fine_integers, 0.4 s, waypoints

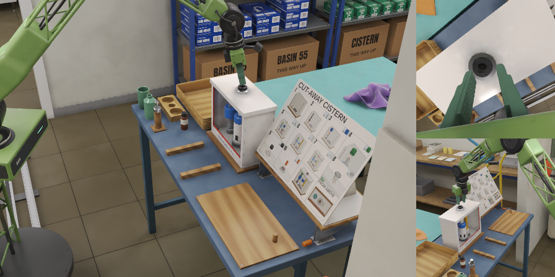R 941 224 1079, 21 2 -98, 15 -99 1, 33. Base. Camera 961 -1390 1908, -7 83 -56, 100 9 0
94135,22418,107939,-31085,-2320,-3304,3347,0,0,0

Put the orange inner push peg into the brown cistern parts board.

95032,13171,108987,-30848,-3201,-3424,3060,-10,10,0
